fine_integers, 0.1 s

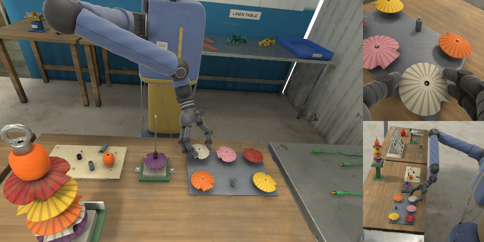R 752 141 57, 63 32 -70, 55 -83 11, 72, tips 0 -49 177, 15 41 177, -15 52 178. Base. Camera 1361 -14 655, -80 8 -60, 4 100 9
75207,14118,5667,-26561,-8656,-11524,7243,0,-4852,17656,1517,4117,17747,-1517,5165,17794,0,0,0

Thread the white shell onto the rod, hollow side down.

75354,13843,8747,-26569,-8667,-11535,5676,0,-3966,17560,1517,3920,17752,-1517,3865,17694,-1,-5,1
